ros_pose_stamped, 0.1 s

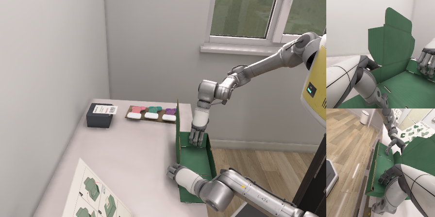R 514 -112 844, -4 -16 -99, 34 93 -16, 64, tips 12 11 134, 25 90 136, 7 92 135, -12 96 131. L 601 107 827, 0 -72 -69, -90 30 -31, 61, tips 13 -14 129, 25 -91 136, 6 -92 135, -11 -92 131. Base. Camera 721 858 1598, -2 -85 -53, -100 -1 6
right_pose: {position: {x: 0.5138, y: -0.1116, z: 0.8440}, orientation: {x: -0.174, y: -0.981, z: 0.082, w: 0.007}}
right_gripper: {position: 0.0635}
right_thumb: {thumb_x: 0.0121, thumb_y: 0.0111, thumb_z: 0.1343}
right_index: {index_x: 0.0247, index_y: 0.0900, index_z: 0.1356}
right_middle: {middle_x: 0.0067, middle_y: 0.0916, middle_z: 0.1355}
right_ring: {ring_x: -0.0116, ring_y: 0.0959, ring_z: 0.1312}
left_pose: {position: {x: 0.6010, y: 0.1073, z: 0.8269}, orientation: {x: 0.488, y: -0.779, z: 0.332, w: 0.210}}
left_gripper: {position: 0.0613}
left_thumb: {thumb_x: 0.0131, thumb_y: -0.0140, thumb_z: 0.1289}
left_index: {index_x: 0.0253, index_y: -0.0913, index_z: 0.1359}
left_middle: {middle_x: 0.0062, middle_y: -0.0917, middle_z: 0.1354}
left_ring: {ring_x: -0.0112, ring_y: -0.0922, ring_z: 0.1313}
base: {forward: 0.0000, left: 0.0000, turn_left: 0.000}

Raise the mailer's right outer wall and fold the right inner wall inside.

right_pose: {position: {x: 0.5227, y: -0.1099, z: 0.8463}, orientation: {x: -0.135, y: -0.987, z: 0.087, w: 0.007}}
right_gripper: {position: 0.0597}
right_thumb: {thumb_x: 0.0131, thumb_y: 0.0141, thumb_z: 0.1343}
right_index: {index_x: 0.0247, index_y: 0.0850, index_z: 0.1356}
right_middle: {middle_x: 0.0066, middle_y: 0.0932, middle_z: 0.1354}
right_ring: {ring_x: -0.0112, ring_y: 0.0952, ring_z: 0.1314}
left_pose: {position: {x: 0.5994, y: 0.1061, z: 0.8122}, orientation: {x: 0.480, y: -0.785, z: 0.337, w: 0.201}}
left_gripper: {position: 0.0740}
left_thumb: {thumb_x: 0.0108, thumb_y: 0.0011, thumb_z: 0.1306}
left_index: {index_x: 0.0256, index_y: -0.0875, index_z: 0.1360}
left_middle: {middle_x: 0.0070, middle_y: -0.0917, middle_z: 0.1356}
left_ring: {ring_x: -0.0112, ring_y: -0.0920, ring_z: 0.1313}
base: {forward: 0.0001, left: 0.0000, turn_left: 0.000}
